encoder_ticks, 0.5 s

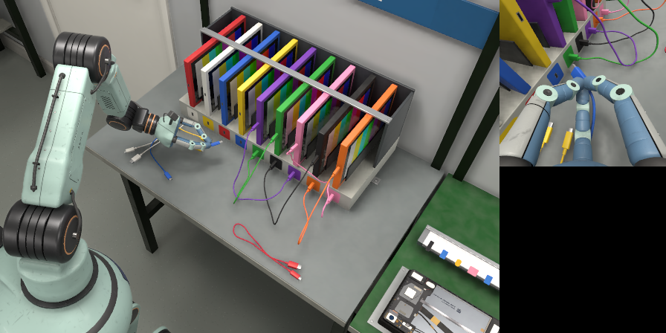R joints -30 51 106 -84 75 -66, 495 40 92, 46 -82 -33, -76 -17 -63, 0, tips 0 -5 148, 7 4 148, -7 4 148. Torso joints 281. Base. Camera -179 -655 1205, 48 38 -79, 61 -79 -1
1702,2629,3249,1089,2905,1300,0,0,-5,148,7,4,148,-7,4,148,281,0,0,2048

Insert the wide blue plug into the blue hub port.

1715,2642,3304,961,2931,1180,0,0,3,144,-3,-1,142,3,-1,142,281,0,0,2048
